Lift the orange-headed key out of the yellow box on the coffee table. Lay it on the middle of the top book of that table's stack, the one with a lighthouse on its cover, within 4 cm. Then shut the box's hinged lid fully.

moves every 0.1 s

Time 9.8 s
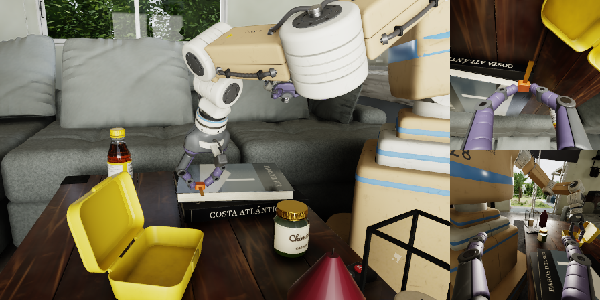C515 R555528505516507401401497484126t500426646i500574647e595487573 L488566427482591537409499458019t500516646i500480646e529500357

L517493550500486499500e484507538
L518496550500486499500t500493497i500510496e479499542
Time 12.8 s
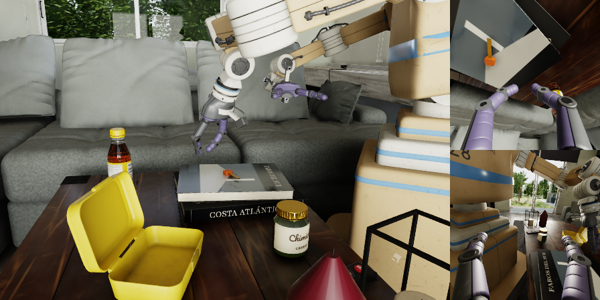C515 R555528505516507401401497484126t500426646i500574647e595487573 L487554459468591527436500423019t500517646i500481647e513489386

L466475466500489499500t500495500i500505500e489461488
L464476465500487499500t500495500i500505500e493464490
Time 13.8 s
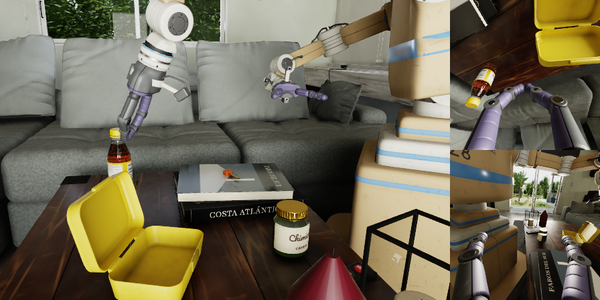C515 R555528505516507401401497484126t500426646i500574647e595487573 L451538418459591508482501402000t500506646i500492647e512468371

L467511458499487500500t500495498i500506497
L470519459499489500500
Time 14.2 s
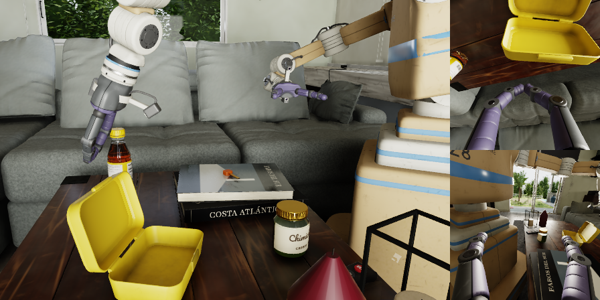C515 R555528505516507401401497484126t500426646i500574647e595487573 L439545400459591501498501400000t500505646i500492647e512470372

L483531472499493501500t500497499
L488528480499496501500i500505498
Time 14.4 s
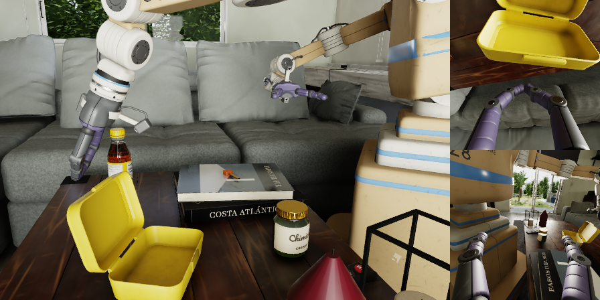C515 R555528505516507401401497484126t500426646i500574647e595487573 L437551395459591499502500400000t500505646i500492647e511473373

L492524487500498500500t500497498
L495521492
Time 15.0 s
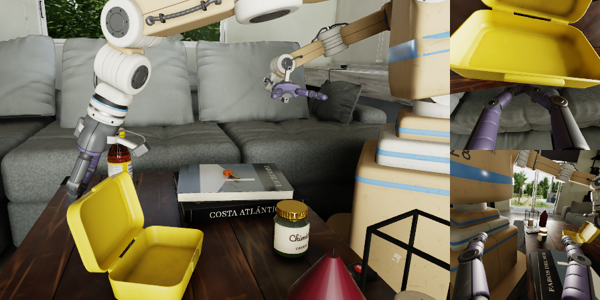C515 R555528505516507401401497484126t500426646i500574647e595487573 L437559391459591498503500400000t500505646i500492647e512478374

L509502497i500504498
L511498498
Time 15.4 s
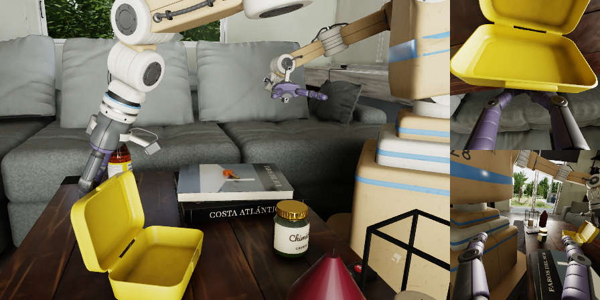C515 R555528505516507401401497484126t500426646i500574647e595487573 L442557390459591498503500400000t500505646i500492647e515477366

L526495495
L534495493t500498499
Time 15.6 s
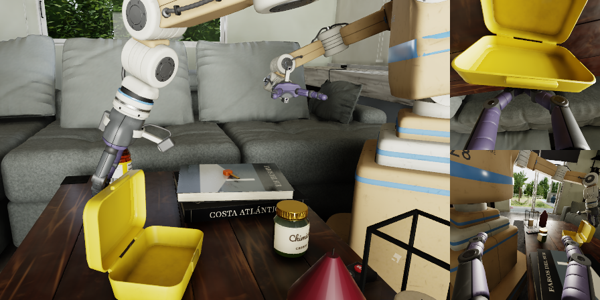C515 R555528505516507401401497484126t500426646i500574647e595487573 L448556390459591498504500400000t500506645i500492646e517476360

L540497492
L542502492
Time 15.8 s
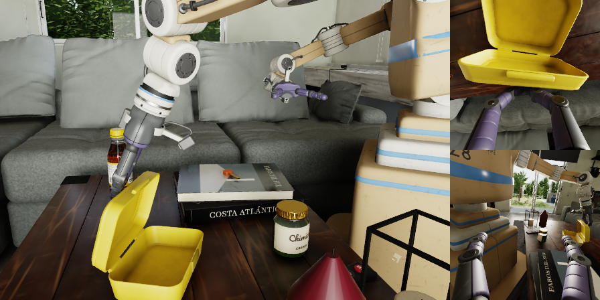C515 R555528505516507401401497484126t500426646i500574647e595487573 L459554388458591498504500400000t500506645i500492646e521475353

L542508493
L541516493
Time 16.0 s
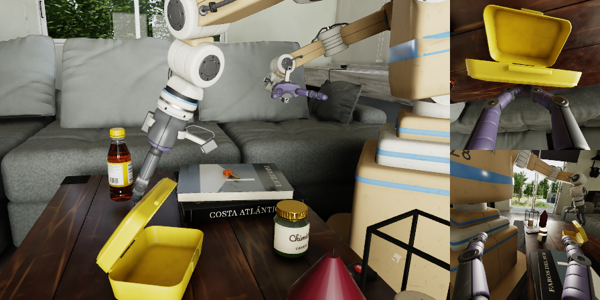C515 R555528505516507401401497484126t500426646i500574647e595487573 L468556386458591498504500400000t500506645i500492646e526475347

L538523493
L533529494
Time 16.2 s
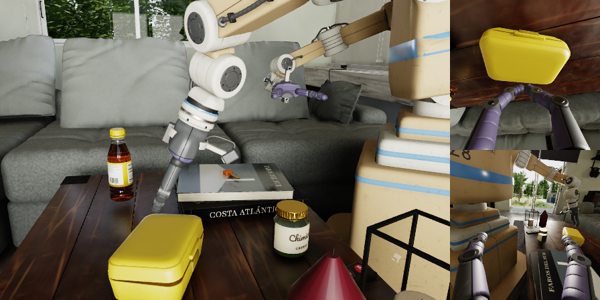C515 R555528505516507401401497484126t500426646i500574647e595487573 L476560385458591498504500400000t500506645i500492646e529475343

L526530495
L518527496
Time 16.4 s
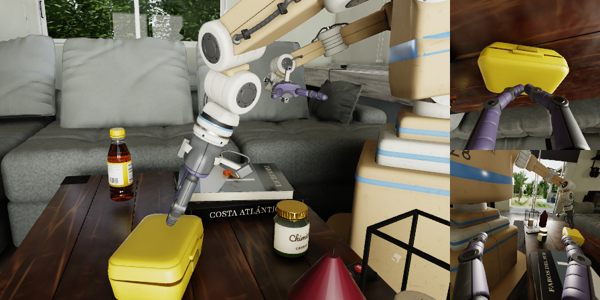C515 R555528505516507401401497484126t500426646i500574647e595487573 L481566384459591498504500400000t500506645i500492646e531477342

L512522497
L506517499
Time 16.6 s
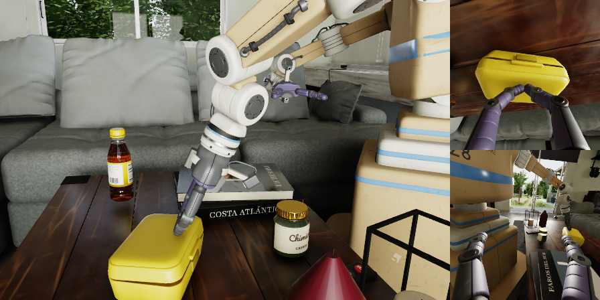C515 R555528505516507401401497484126t500426646i500574647e595487573 L483570384459591498504500400000t500506645i500492646e532478341

L501513499
L499512499t500495498i500507497
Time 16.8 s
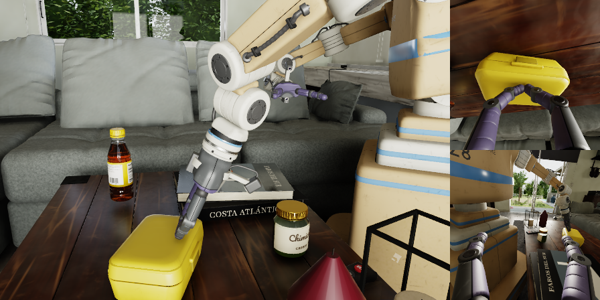C515 R555528505516507401401497484126t500426646i500574647e595487573 L483571384458591498504500400000t500505645i500493646e532479341

L499512499t500491496i500514494e496500504
Lt500487494i500518491
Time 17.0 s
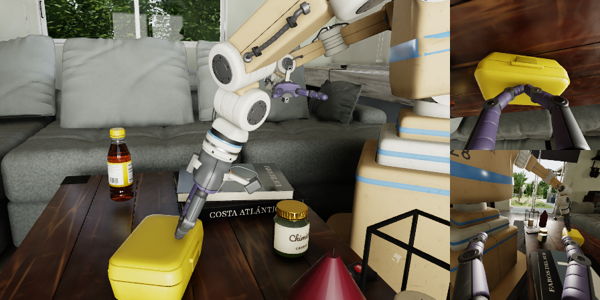C515 R555528505516507401401497484126t500426646i500574647e595487573 L483571384458591498504500400000t500505645i500493645e532479341

Li500518491
hold
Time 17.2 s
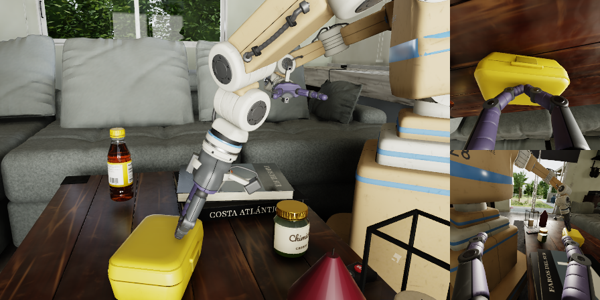C515 R555528505516507401401497484126t500426646i500574647e594487573 L483571384458591498504500400000t500504644i500493645e532478341

Li500518492
Lt500488495
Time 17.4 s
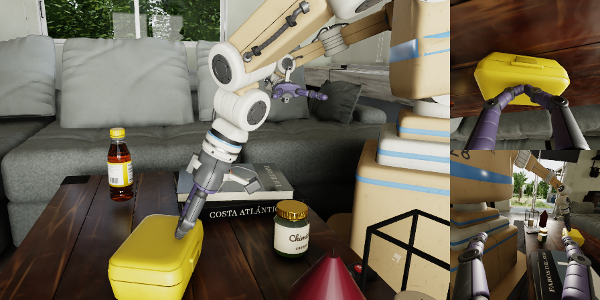C515 R555528505516507401401497484126t500426646i500574647e594487573 L483571384458591498504500400000t500504644i500493645e532478341

L500507500t500497498i500509496
L500501500t500513501i500492500
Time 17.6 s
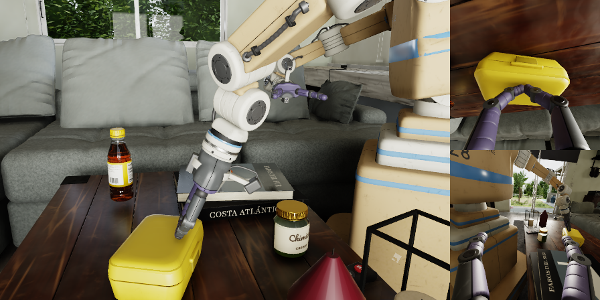C515 R555528505516507401401497484126t500426646i500574647e594487573 L483571384459591499504500400000t500505644i500493645e532478342

L501490500t500521501i500479501
L503476499t500522502i500478502
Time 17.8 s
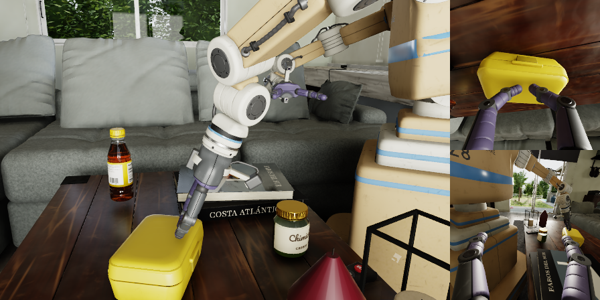C515 R554528505516507401401497484126t500426646i500574647e595487573 L484568384459591499503500400019t500519645i500483646e532477341

L508464500t500515501
L513461500i500492500
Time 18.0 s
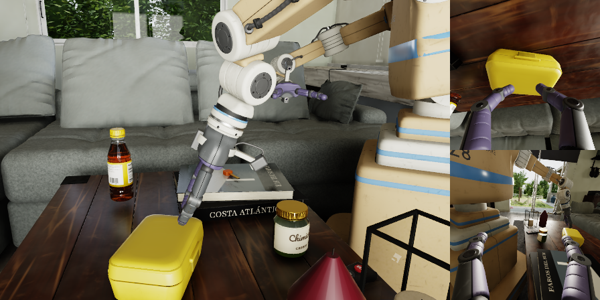C515 R555528505516507401401497484126t500426646i500574647e595487573 L486559384459591499503500400039t500528646i500473647e533474339

L515466500
L515474499
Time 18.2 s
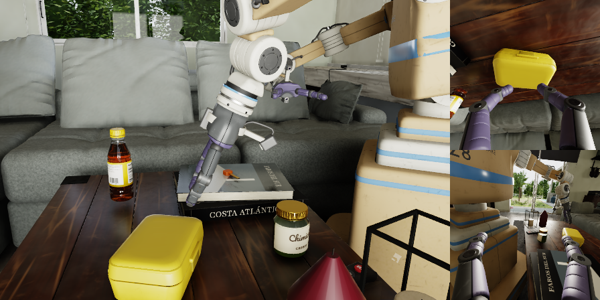C515 R555528505516507401401497484126t500426646i500574647e595487573 L490552384458591499503500400042t500529646i500471646e535471337

L512484499
L507491499
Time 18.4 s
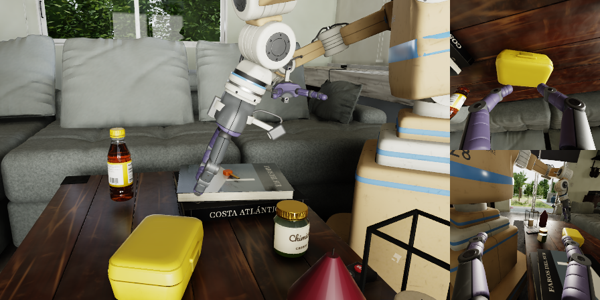C515 R555528505516507401401497484126t500426646i500574647e595487573 L492548385458591499503500400042t500529646i500471646e536469336

L503498499
L500502499
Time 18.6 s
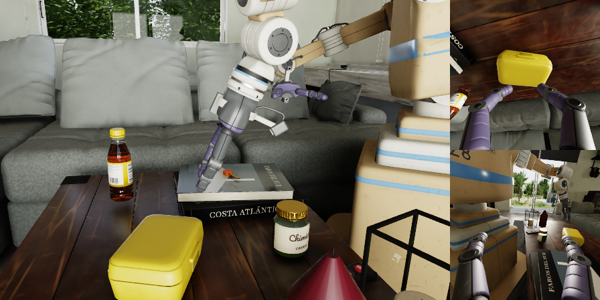C515 R555528505516507401401497484126t500426646i500574647e595487573 L493547384459591499504500400042t500529646i500471646e536469336

hold
hold
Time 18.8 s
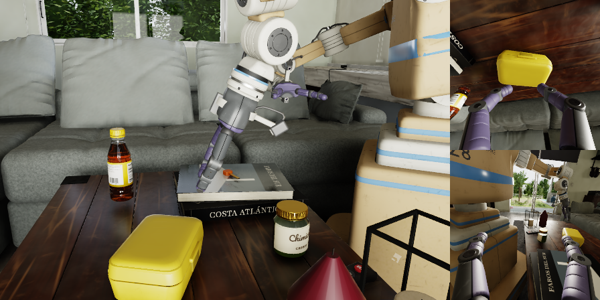C515 R555528505516507401401497484126t500426646i500574647e595487573 L493547385459591499504500400042t500529646i500471646e536469336

hold
hold
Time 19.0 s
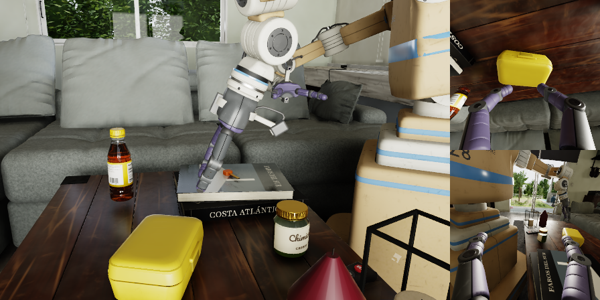C515 R555528505516507401401497484126t500426646i500574647e595487573 L493547385459591499503500400042t500529646i500471646e536469336

hold
L499504500
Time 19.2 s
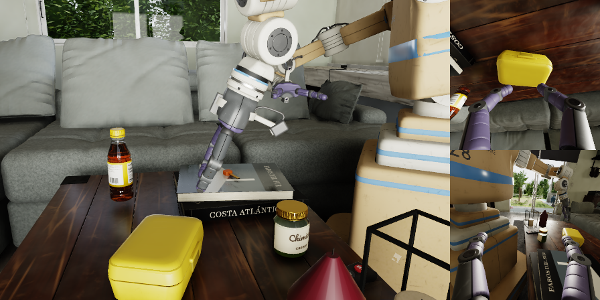C515 R555528505516507401401497484126t500426646i500574647e595487573 L493547385459591499503500400042t500529646i500471646e536469336

hold
hold
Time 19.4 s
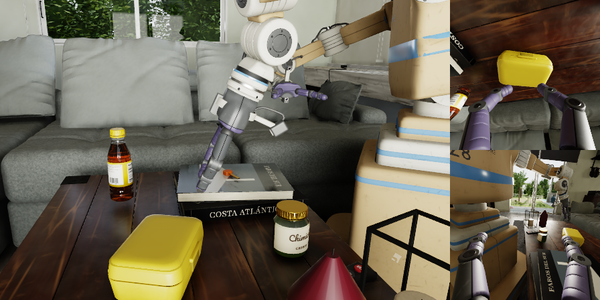C515 R555528505516507401401497484126t500426646i500574647e595487573 L493547385459591499503500400042t500529646i500471646e536469336

hold
hold
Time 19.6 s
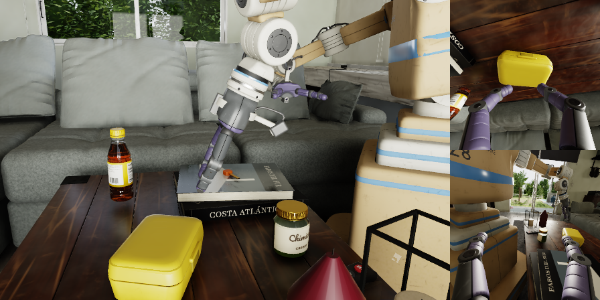C515 R555528505516507401401497484126t500426646i500574647e595487573 L493547385459591499503500400042t500529646i500471646e536469336

hold
hold
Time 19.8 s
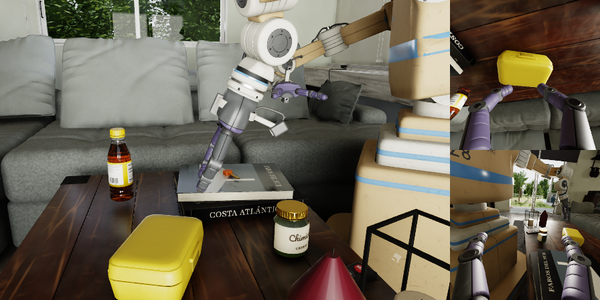C515 R555528505516507401401497484126t500426646i500574647e595487573 L493547385459591499503500400042t500529646i500471646e536469336

hold
hold
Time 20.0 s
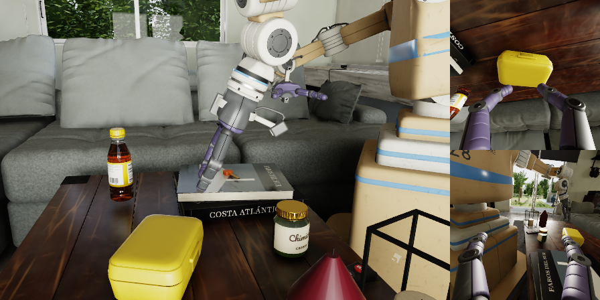C515 R555528505516507401401497484126t500426646i500574647e595487573 L493547385459591499503500400042t500529646i500471646e536469336

hold
hold
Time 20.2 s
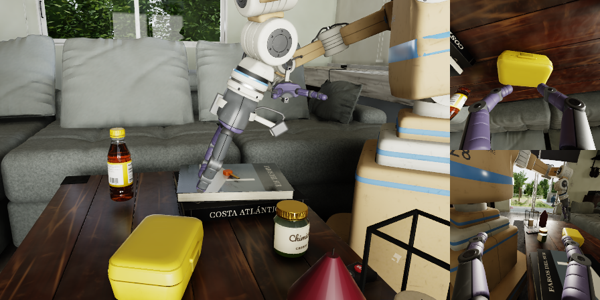C515 R555528505516507401401497484126t500426646i500574647e595487573 L493547385459591499503500400042t500529646i500471646e536469336

hold
hold
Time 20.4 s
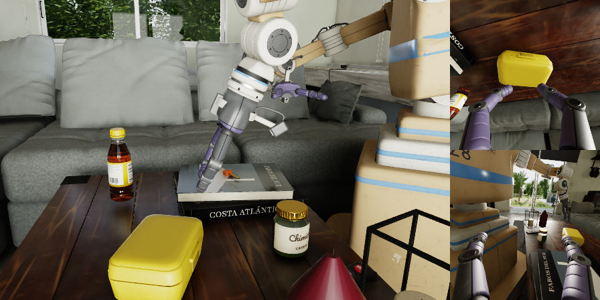C515 R555528505516507401401497484126t500426646i500574647e595487573 L493547385459591499503500400042t500529646i500471646e536469336

hold
hold
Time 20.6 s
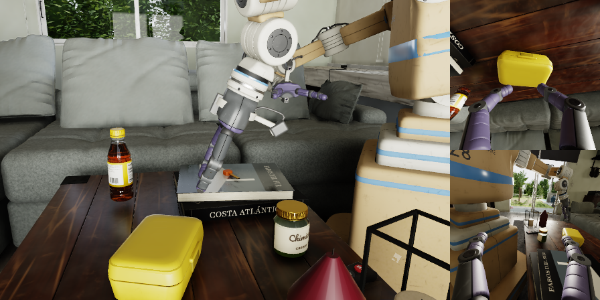C515 R555528505516507401401497484126t500426646i500574647e595487573 L493547385459591499503500400042t500529646i500471646e536469336

done
